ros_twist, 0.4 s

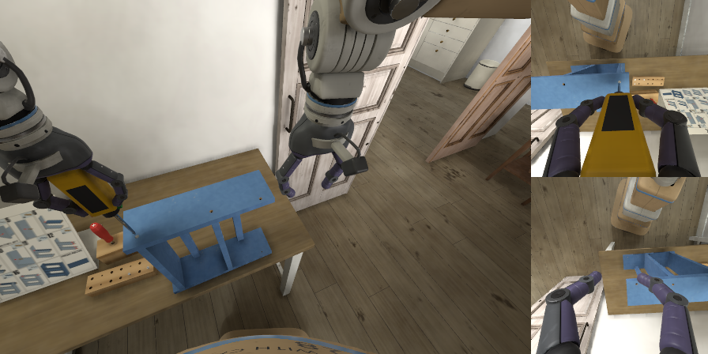R 337 -88 512, 0 0 -100, -25 97 0, 52, tips 0 -35 146, 0 34 147. L 315 280 502, -1 -2 -100, -35 94 -2, 34, tips 0 25 145, 0 -26 146. Base. Camera 96 0 813, 66 -2 -75, -4 -100 0

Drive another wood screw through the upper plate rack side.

right_twist: {linear: {x: -0.005, y: -0.003, z: 0.001}, angular: {x: 0.00, y: 0.00, z: 0.00}}
right_gripper: {position: 0.052}
right_thumb: {thumb_x: 0.000, thumb_y: 0.000, thumb_z: 0.000}
right_index: {index_x: 0.000, index_y: 0.000, index_z: 0.000}
left_twist: {linear: {x: -0.005, y: -0.004, z: 0.045}, angular: {x: 0.00, y: 0.00, z: 0.00}}
left_gripper: {position: 0.020}
left_thumb: {thumb_x: 0.000, thumb_y: 0.000, thumb_z: 0.000}
left_index: {index_x: 0.000, index_y: 0.000, index_z: 0.000}
cmd_vel: {linear: {x: 0.000, y: 0.000}, angular: {z: 0.000}}
